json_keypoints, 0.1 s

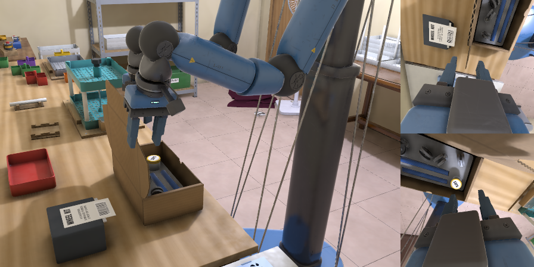R 489 -112 189, 3 -3 -100, 51 -86 4, 49. L 569 181 257, 11 -20 -97, -99 -3 -10, 46. Base. Camera 788 903 617, -40 -82 -42, -90 43 2
{"right": {"points": [485.4, -107.6, 309.2, 471.7, -81.9, 187.8, 506.8, -141.2, 190.8]}, "left": {"points": [556.0, 205.1, 373.7, 536.2, 179.6, 253.6, 601.6, 181.6, 260.4]}, "base": [0.0, 0.0, 0.000]}

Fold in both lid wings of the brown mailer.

{"right": {"points": [495.7, -124.2, 343.2, 481.8, -105.7, 220.5, 532.5, -151.9, 227.2]}, "left": {"points": [556.3, 205.3, 373.4, 536.6, 179.7, 253.3, 602.0, 181.9, 260.1]}, "base": [0.1, 0.0, 0.000]}
